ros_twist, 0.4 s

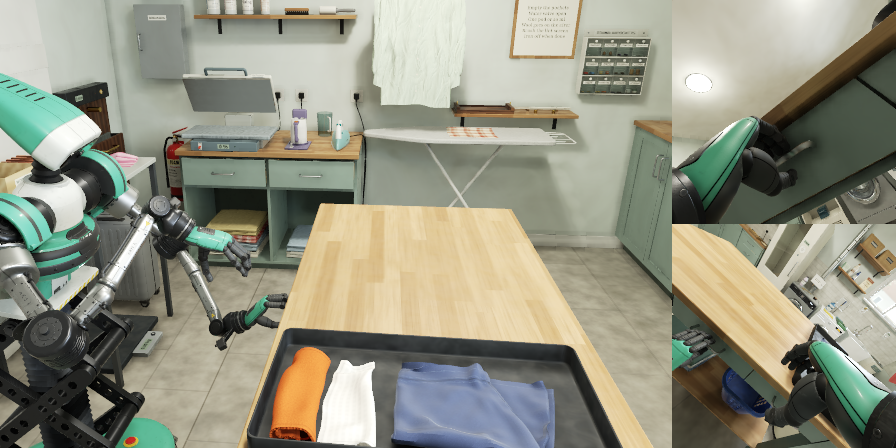R 523 -99 289, 20 4 -98, 96 20 21, 70, tips 14 4 125, 21 89 125, 4 89 126, -13 89 122, -27 90 109. L 637 112 44, 97 -1 -23, -23 1 -97, 29, tips 15 -25 124, 21 -69 126, 4 -69 126, -13 -70 121, -27 -72 109. Base. Camera 875 -1266 879, -7 93 -37, 100 8 0

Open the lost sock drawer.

right_twist: {linear: {x: 0.000, y: 0.000, z: 0.000}, angular: {x: 0.00, y: 0.00, z: 0.00}}
right_gripper: {position: 0.070}
right_thumb: {thumb_x: 0.000, thumb_y: 0.000, thumb_z: 0.000}
right_index: {index_x: 0.000, index_y: 0.000, index_z: 0.000}
right_middle: {middle_x: 0.000, middle_y: 0.000, middle_z: 0.000}
right_ring: {ring_x: 0.000, ring_y: 0.000, ring_z: 0.000}
right_little: {little_x: 0.000, little_y: 0.000, little_z: 0.000}
left_twist: {linear: {x: 0.000, y: 0.000, z: 0.000}, angular: {x: 0.00, y: 0.00, z: 0.00}}
left_gripper: {position: 0.014}
left_thumb: {thumb_x: 0.001, thumb_y: -0.019, thumb_z: 0.000}
left_index: {index_x: 0.000, index_y: 0.026, index_z: 0.000}
left_middle: {middle_x: 0.000, middle_y: 0.026, middle_z: 0.000}
left_ring: {ring_x: 0.000, ring_y: 0.022, ring_z: 0.000}
left_little: {little_x: 0.000, little_y: 0.021, little_z: 0.000}
cmd_vel: {linear: {x: 0.000, y: 0.000}, angular: {z: 0.000}}
